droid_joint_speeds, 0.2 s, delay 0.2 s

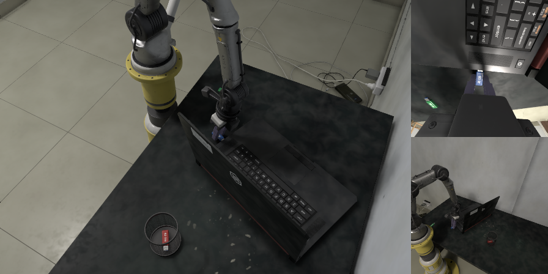R joints 14 14 57 97 3 25 4, 259 -58 21, -21 7 -98, -35 -94 0, 17. Camera 532 -625 886, -29 51 -81, 88 48 -1

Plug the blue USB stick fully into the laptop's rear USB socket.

[0.01, 0.04, -0.03, -0.06, -0.01, 0.05, 0.00, 1.00]
